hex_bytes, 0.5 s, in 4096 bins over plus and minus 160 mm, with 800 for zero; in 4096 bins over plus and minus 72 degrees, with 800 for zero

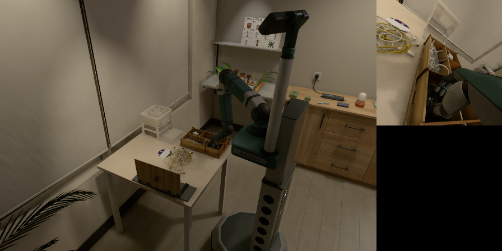R 197 1102 1552, 1 100 -3, -50 3 86, 29, tips 15 25 125, 23 69 125, 6 69 125. Base. Camera 1151, 0 51 86, 100 0 0

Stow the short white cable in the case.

7FA73F5F5800800800B11800800800800800800800800800800800800
